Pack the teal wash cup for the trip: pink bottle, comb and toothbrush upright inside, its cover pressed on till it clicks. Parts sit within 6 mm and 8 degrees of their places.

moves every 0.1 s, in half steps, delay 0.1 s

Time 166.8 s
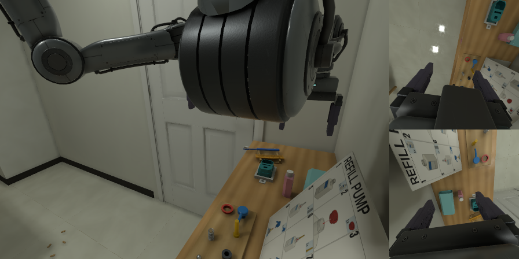C521 R568553360500600500414500551094e511506290 L508546398500600500586500450094e424504366

hold
B500501503
B500503510
B500507521
B500511531
B500514541
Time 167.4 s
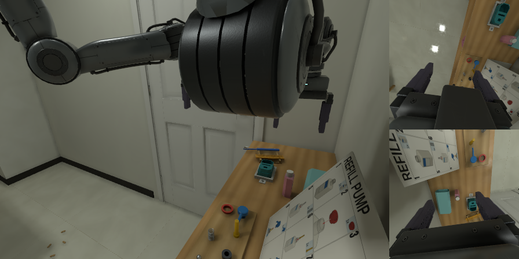C521 R563553368500600500411500545094e510506295 L501546402500600500589500455094e419504366

B501516549
B501519557
B501521564
B501523570
B501525574
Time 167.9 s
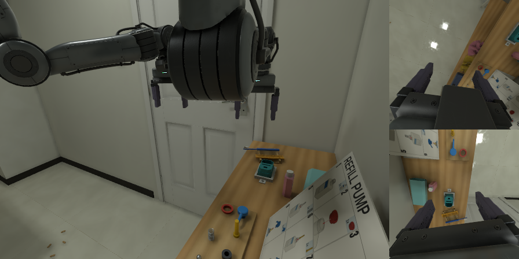C521 R539553397500600500403500524094e504506314 L471546416500600500597500476094e399504362

B501526577
B501526579
B501526579
B501526578
B501525575
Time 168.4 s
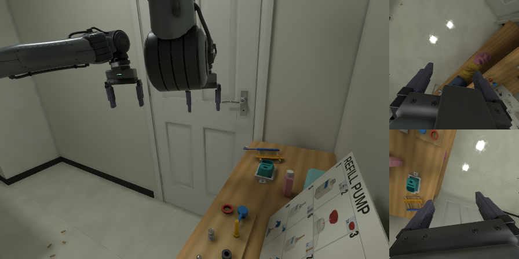C521 R498553425500600500400500495094e490506336 L427546424500600500600500506094e375504351

B501524572
B501522567
B501520560
B501518552
B501515545
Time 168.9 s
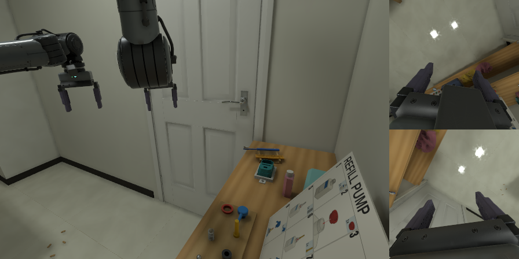C521 R463553438500600500404500472094e476506348 L394546420500600500596500528094e361504339

B500512536
B500508526
B500505515
hold
hold
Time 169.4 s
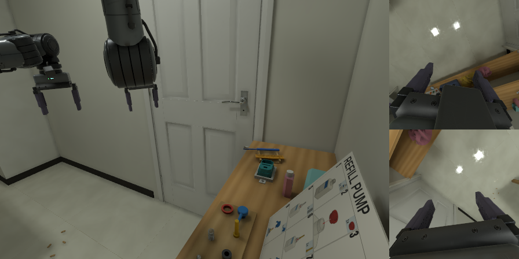C521 R446553441500600500407500462094e467506353 L380546416500600500593500538094e354504331

hold
hold
hold
hold
hold
R505496510502504501500
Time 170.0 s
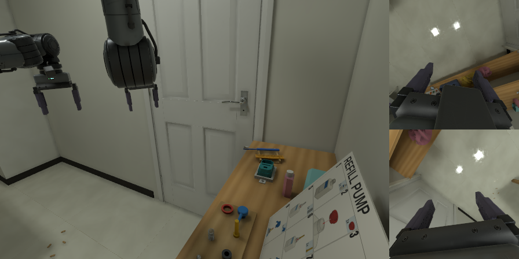C521 R446553441500600500407500462094e467506353 L380546416500600500593500538094e354504331

R516484532509510503500
R534468559517518506500
R554452584524528509500e488500532
R579436604533536510500e487498542
R606420612541544509500e483498547
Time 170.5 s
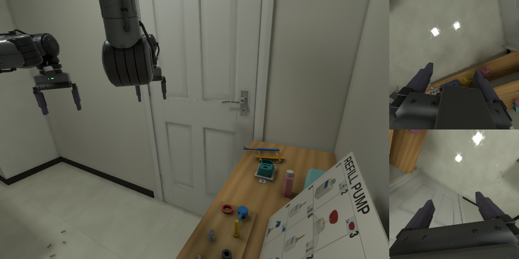C521 R458543459495598519402499483094e464506360 L380546416500600500593500538094e354504331

R631408606544554508500e479496552
R657402588544560508500e477492557
R678404560545566506500e473488561
R687416524541572504500e473486561
R686434486533574504500e477482557
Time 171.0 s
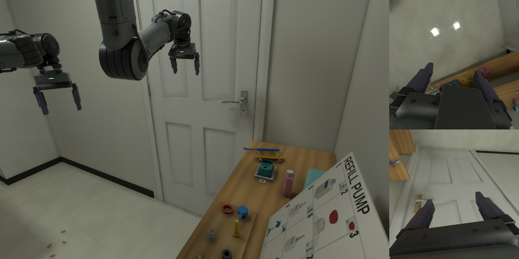C521 R496520478507585553406489531094e458504373 L380546416500600500593500538094e354504331

R674458451524574505500e476480553
R650482423517572506500e475480550
R618504405510566508500e477480545
R588520400503558510500e481480540
R558528406498550512500e483480534
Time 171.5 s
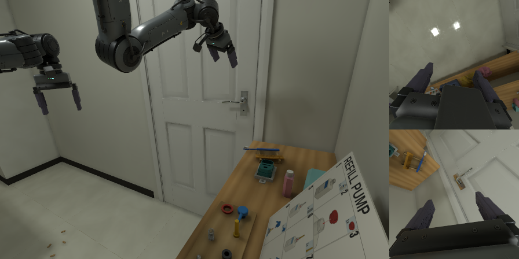C521 R538515458539577550448473581094e449498390 L380546416500600500593500538094e354504331

R534532421496540511500e486484527
R516528440495530509500e489488519
R508518462495518507500e495492513
R504506484499508504500e500496506
R501502496
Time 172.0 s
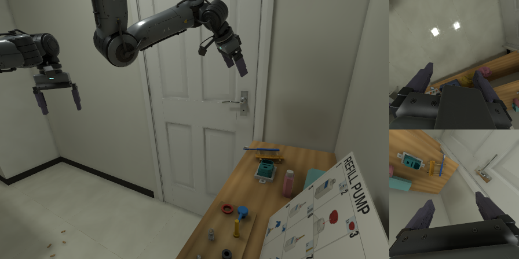C521 R543520445543581539470472591094e447495394 L380546416500600500593500538094e354504331

hold
hold
hold
R504498500500502500500
R513490499504508500500
R529476496510518502500
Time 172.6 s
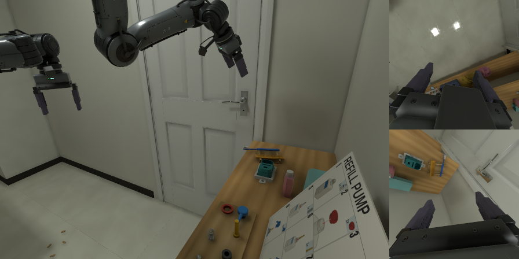C521 R544520444544581538472472592094e447495395 L380546416500600500593500538094e354504331

R547462489518532504500
R564448483525544507500e529474553
R576440473531554509500e535462566
R585436459538564512500e545454570
R587438443545574517500e552444573
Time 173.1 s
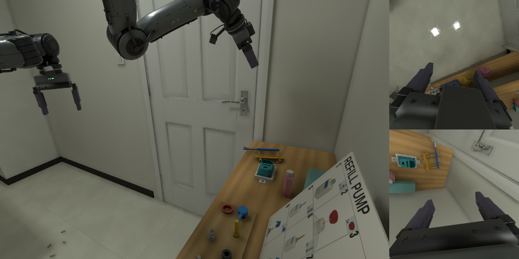C521 R557509441552577537504454589094e453489406 L380546416500600500593500538094e354504331

R583444426549580522500e560434573
R576456415550586525500e567422572
R568472408548586526500e571412567
R556494406538580529500e577404556
R548510411525572531500e584398544
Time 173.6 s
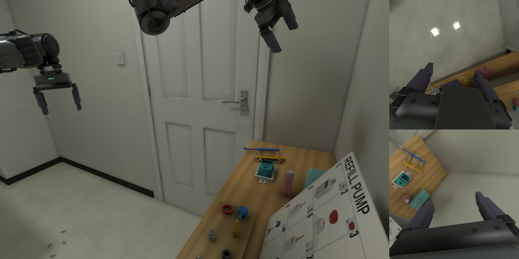C521 R581496418561575525571434524094e475464429 L380546416500600500593500538094e354504331

R539526418512562532500e587398530
R524536424505554534500e588400515
R509542431501546537500e587404502
R496548441503540537500e585414489
R486550450503536537500e580424479
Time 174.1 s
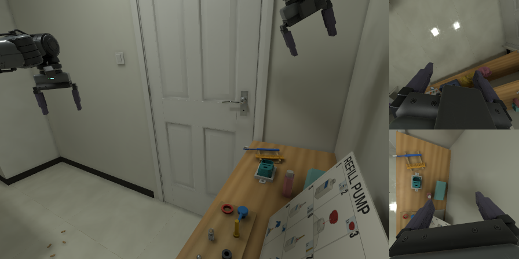C521 R588505397541591504588461474094e499438432 L380546416500600500593500538094e354504331

R477550459501532537500e572434473
R471546470502528535500e562446470
R470542478503522531500e555460467
R472536483501516526500e545470470
R476528489501512522500e538476473
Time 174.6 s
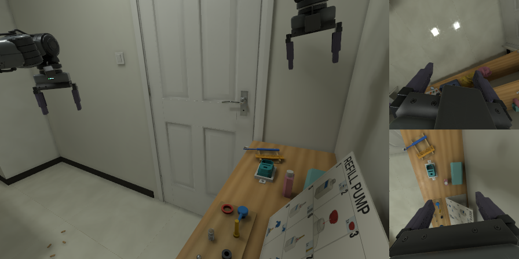C521 R581518387511599499586491450094e516424423 L380546416500600500593500538094e354503331

R481520495503510516500e529484479
R486512497501506509500e515488488
Re505494498
hold
R500500500500500500500
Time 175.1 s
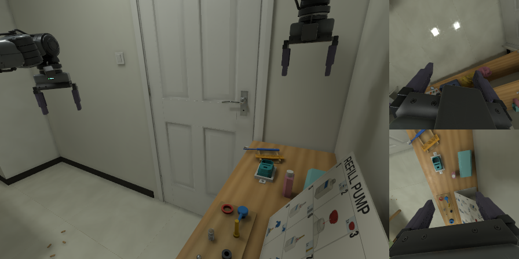C521 R577522386500600500584500445094e520421420 L380546416500600500593500538094e354503331

R500500500
hold
R500502500 L500502500
R500508500e500510500 L500508500e500510500
R500516500e500520500 L500518500e500520500
R500524500e500528500 L500524500e500528500
R500532500e500534500 L500530500e500534500
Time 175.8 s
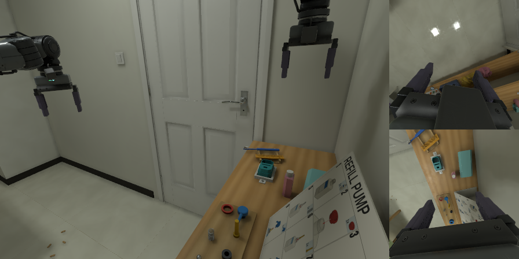C521 R577524386500600500584500445094e520424420 L380548416500600500593500538094e354506331

R500540500e501540498 L500540500e500540500
R500546500e503542499 L500548500e500542500
R500552500e503544497 L500552500e501542498
R500550500e503544497 L500548500e501542498
R501542498e501542498 L500542500e500542500
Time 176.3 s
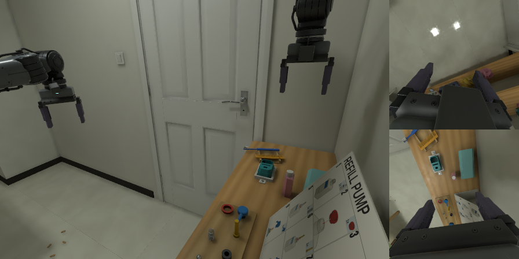C521 R577537386500600500584500445094e520437420 L380561416500600500593500538094e354518330

R500538500e500542500 L500540500e500542500
R500540500e500542500 L500540500e500542500
R500542500e500542500 L500542500e500542500
R500542500e501542498 L500542500e500542500
R500540500e500542500 L500540500e500542500
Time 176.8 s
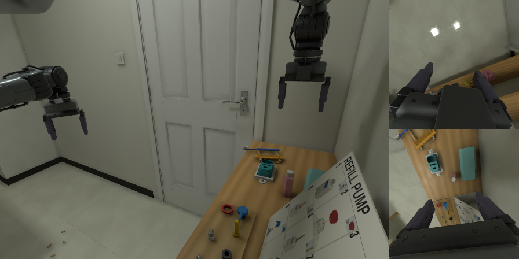C521 R577549386500600500584500445094e520448420 L380573416500600500593500538094e354530330

R500540500e500542500 L500540500e500542500
R500544500e501542498 L500544500e500542500
R500542500e501542498 L500542500e500542500
R500542500e500542500 L500542500e500542500
R500540500e500542500 L500540500e500542500
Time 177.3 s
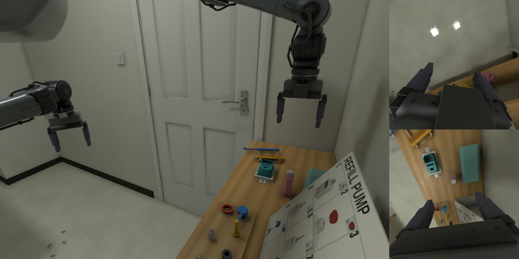C521 R577559386500600500584500445094e520457420 L380583416500600500593500538094e354539330

R500542500e500542500 L500542500e500542500
R500540500e500542500 L500540500e500542500
R500540500e500542500 L500540500e500542500
R500542500e500542500 L500542500e500542500
R500542500e500542500 L500542500e498542499
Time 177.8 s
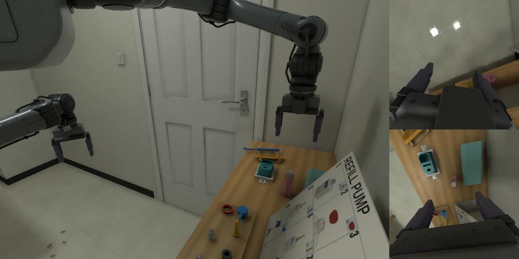C521 R577570386500600500584500445094e520469420 L380595416500600500593500538094e354551330

R500544500e501544498 L500544500e500542500
R500540500e500542500 L500542500e500542500
R500540500e500542500 L500540500e500542500
R500540500e500542500 L500540500e500542500
R500542500e501542498 L498542499e500542500
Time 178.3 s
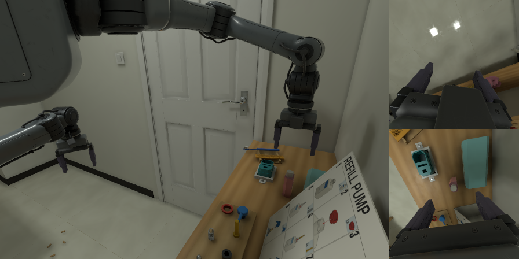C521 R577582386500600500584500445094e520481420 L380606416500600500593500538094e354562330

R500542500e501542498 L500542500e500542500
R500542500e500542500 L500540500e500542500
R500536500e500540500 L500536500e499540502
R500528500e497538501 L500528500e497540501
R500520500e497528501 L500520500e499528502
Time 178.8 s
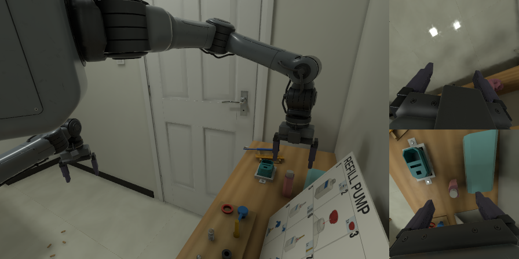C521 R577593386500600500584500445094e520492420 L380617416500600500593500538094e354574330

R499512502e500514500 L500512500e499514502
hold
hold
R500500500
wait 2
R500514500502502501466
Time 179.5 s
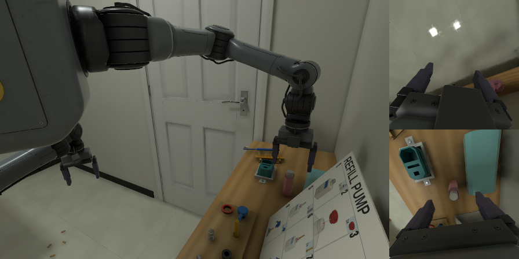C521 R577596386500600500584500445094e520496420 L380620416500600500593500538094e354578331

R501530498
R499546497 L500500500
R498556499
R500552500
R501542498
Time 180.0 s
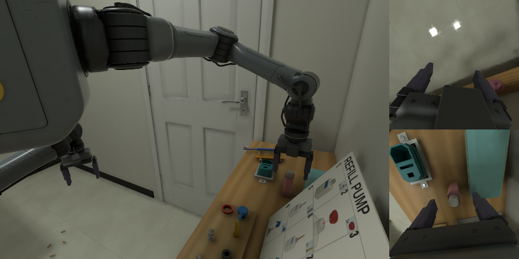C521 R577606386500600501583501444067e523499417 L380620416500600500593500538094e354578331

R500526500
R500514500
hold
hold
hold
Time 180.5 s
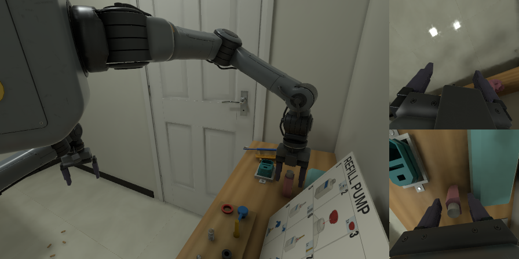C521 R577612386500600501583500444060e524500416 L380620416500600500593500538094e354578331

R500500500500500500460
hold
hold
hold
hold
hold
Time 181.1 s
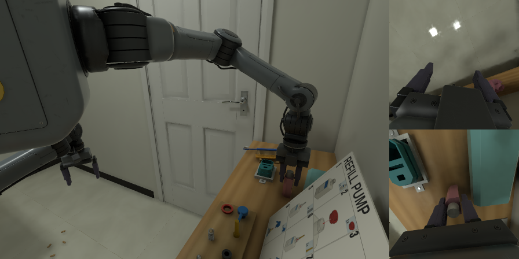C521 R577611386500600501583500444028e524500416 L380620416500600500593500538094e354578331

hold
hold
R500494500500500500492
R500480500
R500464506500506500500
R499450515499514502500
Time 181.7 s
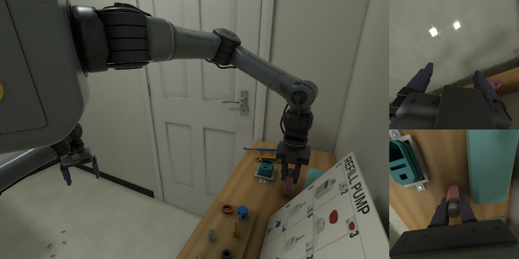C521 R577607386500600501582500443026e523498417 L380620416500600500593500538094e354578331

R498450523499524502500
R497464526500532500500
R495478530500536500500
R496482533500538500500
R498482535500538500500
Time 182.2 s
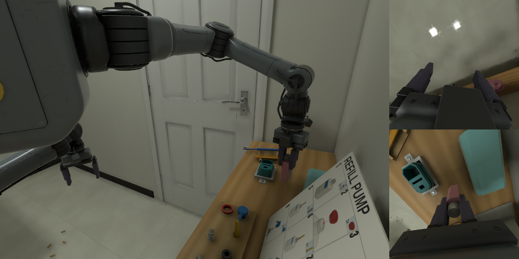C521 R576598394499600501562501421026e518492422 L380620416500600500593500538094e354578331

R496482533500536500500
R496484533500536500500
R496486533500538500500
R496488533501538498500
R496488533501536498500
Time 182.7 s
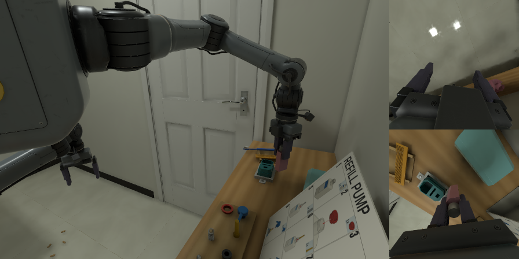C521 R575594402500600501533501406026e516488423 L380620416500600500593500538094e354578331

R495490532500536500500
R496492533500538500500
R496494533500538500500
R496498533500536500500
R496500533500536500500
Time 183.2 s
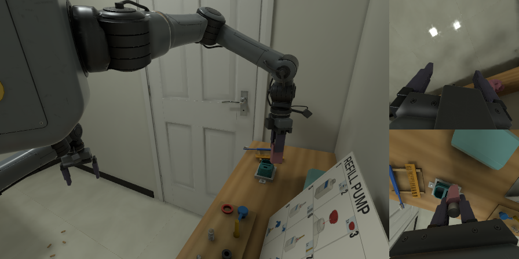C521 R574592411500600501498501400026e513483425 L380620416500600500593500538094e354578331

R496502533500538500500
R496504533500538500500
R496504533500536500500
R495506530500536500500
R495512530500534500500
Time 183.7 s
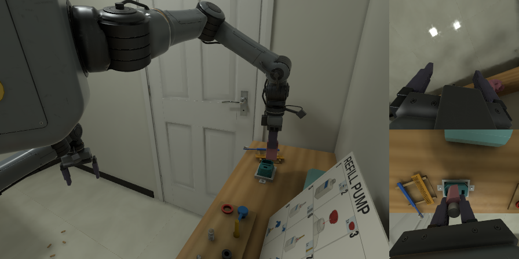C521 R573593421500600501461501408026e512479424 L380620416500600500593500538094e354578331

R498520523500526500500
R498526510500512500500
R499522502500504500500
R500512500
hold
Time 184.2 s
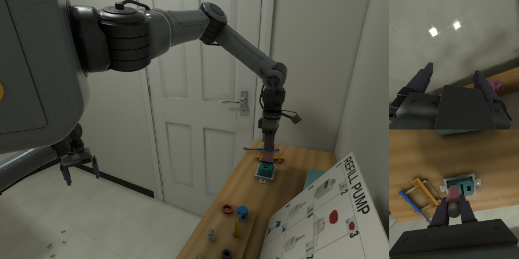C521 R572598424500600500449500414026e514481424 L380620416500600500593500538094e354578331

hold
hold
R499500502498500499500
R499504502
R499506502
R500506500
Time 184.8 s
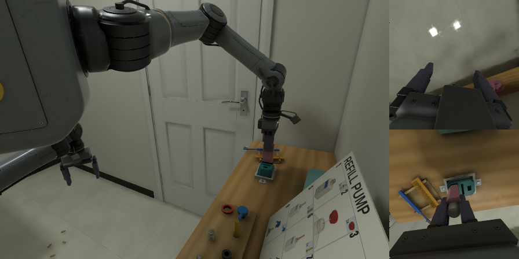C521 R572599424500600500449500414026e514481424 L380620416500600500593500538094e354578331

R500508500
R500512500
R500520500
R500526500501500498500
R500530500
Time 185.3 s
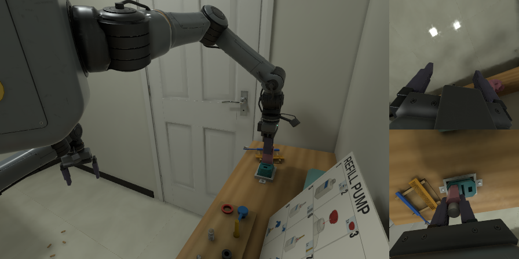C521 R572603424500600500449500414026e515484423 L380620416500600500593500538094e354578331

R500530500
R500524500
R500518500
R500514500
R500508500
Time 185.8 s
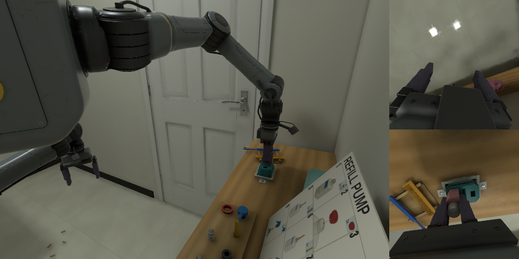C521 R572610424501600500449501414026e517488423 L380620416500600500593500538094e354578331

hold
R500502500
hold
hold
R500502500500500500527
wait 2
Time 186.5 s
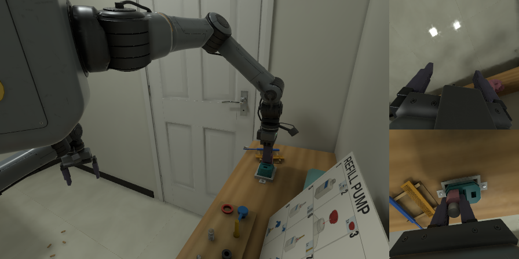C521 R572610424501600500449500414026e517488422 L380620416500600500593500538094e354578331

hold
hold
hold
hold
hold
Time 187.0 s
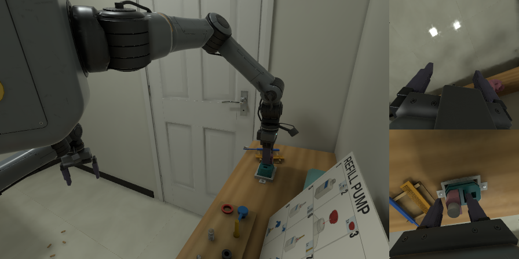C521 R572611424501600500449500414053e517488422 L380620416500600500593500538094e354578331

R500492500
R500478500
R501454503499500497500
R500428506498498495500
R502424518496494488500
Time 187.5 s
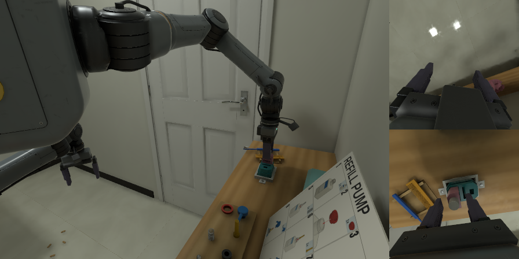C521 R572601425503600499450501413053e512482425 L380620416500600500593500538094e354578331

R504442529494488476500e425478541
R506466536490484469500
R505484538489484466500
R507500539489484466500
R509512540489484466500
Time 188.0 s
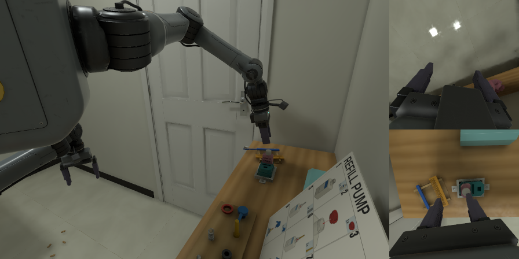C521 R574592433527596494461505408053e495480434 L380620416500600500593500538094e354578331

R509528540486486467500
R507544539485486467500
R506556536485486467500
R506560536486488469500
R504554529488490474500
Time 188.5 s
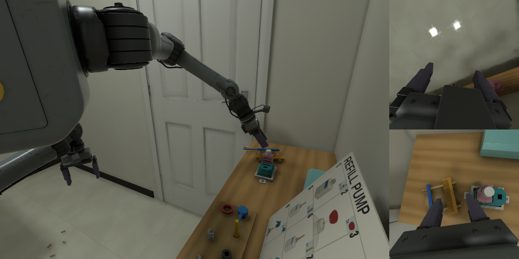C521 R576604445559580487477502403053e475503440 L380620416500600500593500538094e354578331

R503538520494494483500
R502520511496496492500
hold
R499500502
R497500501500500500500
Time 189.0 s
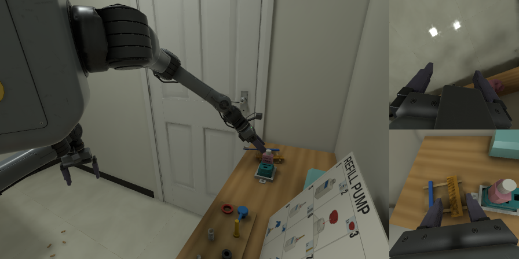C521 R576610448565574487480500402053e473511439 L380620416500600500593500538094e354578331

hold
R503504499
R505512498
R510524497
R514536497e509544488
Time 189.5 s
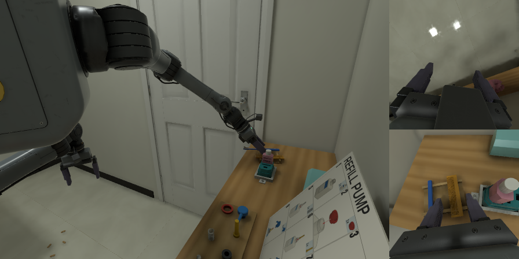C521 R577612448565574487480500402053e473512439 L380620416500600500593500538094e354578331

R517540495e512550485
R514536497e514540486
R511524498e509530488
R508514501e502526490
R502508501e500512496
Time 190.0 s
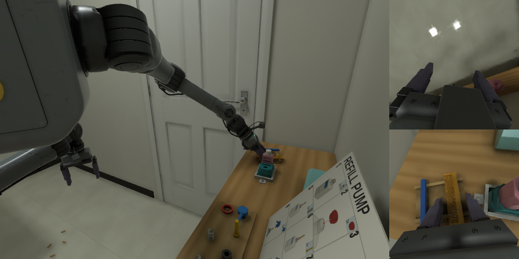C521 R581621447565574486480499402053e477524435 L380620416500600500593500538094e354578331

hold
hold
hold
hold
R500500500501500498472
hold
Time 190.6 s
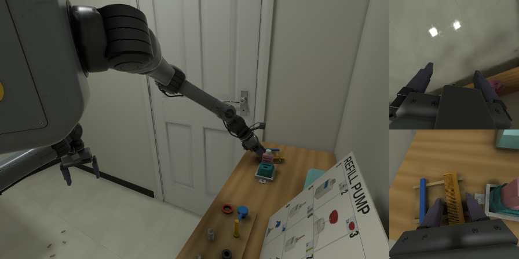C521 R581621447566574487480500402053e477524435 L380620416500600500593500538094e354578331

hold
hold
hold
hold
R500498500
R502486501500500500493
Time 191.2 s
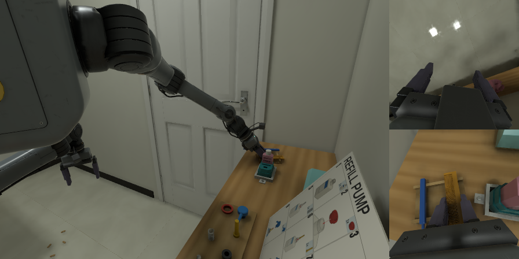C521 R581621447566574487480500402031e476525435 L380620416500600500593500538094e354578331

R500470500502500501500
R499454497508504501500
R496444492517510500500
R496450488526514499504
R495464485530516500500
